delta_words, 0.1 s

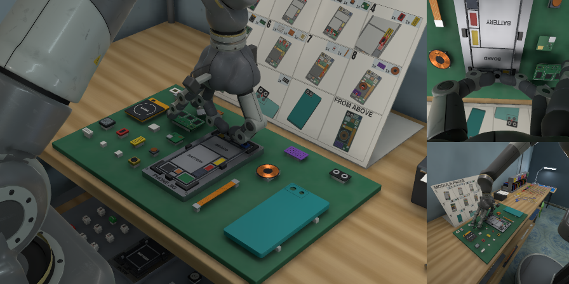R 14 655 1014, 0 100 0, -70 0 71, 7, tips 0 -17 158, 30 118 163, 0 13 160, -30 118 163. Base. Camera 692, -1 55 83, 100 2 0

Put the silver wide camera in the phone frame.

R down 2 close 3t500501499i500500500m500499499r500500500 B500500500
